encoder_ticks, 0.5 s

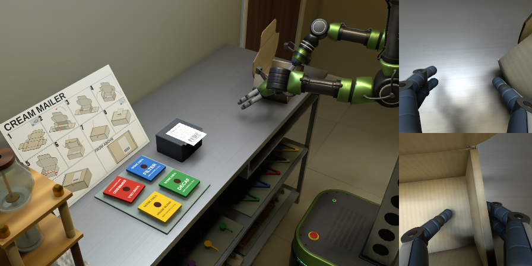R joints -10 -11 103 35 -70 80, 474 -107 24, 42 -5 -91, 8 -99 9, 46, tips 0 -32 146, 12 31 146, -12 31 146. L joints 14 -16 105 54 -77 43, 484 198 52, 66 -10 -74, -17 -99 -2, 97, tips 0 57 146, 12 -57 147, -12 -56 147. Torso joints 740. Base. Camera -122 1429 891, 46 -66 -59, -82 -57 0
1932,1925,3222,2449,1251,2956,46,0,-32,146,12,31,146,-12,31,146,2211,1868,3246,2659,1167,2538,97,0,57,146,12,-57,147,-12,-56,147,740,0,0,2048

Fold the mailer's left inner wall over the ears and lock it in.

1928,1925,3213,2442,1256,2954,50,0,-37,147,12,31,146,-12,31,146,2113,1843,3304,2687,1260,2674,82,0,49,146,12,-50,147,-12,-46,147,739,0,0,2048
